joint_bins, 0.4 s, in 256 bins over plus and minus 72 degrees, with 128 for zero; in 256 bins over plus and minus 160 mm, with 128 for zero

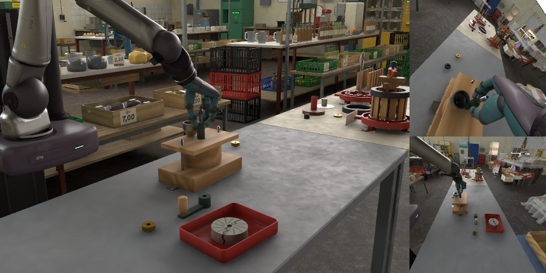R joints -19 19 11 106 41 37 -77, 426 303 159, 0 0 -100, 24 97 0, 18, tips 15 29 124, 24 62 125, 6 62 125, -10 43 56, -22 42 51. Torso joints 597. Base. Camera 1155 -554 446, -62 74 -28, 77 64 -1

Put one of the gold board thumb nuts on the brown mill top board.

128 116 124 115 117 150 144 134 128 118 128 128 141 128 128 141 128 128 126 132 129 126 133 128 128 128 128
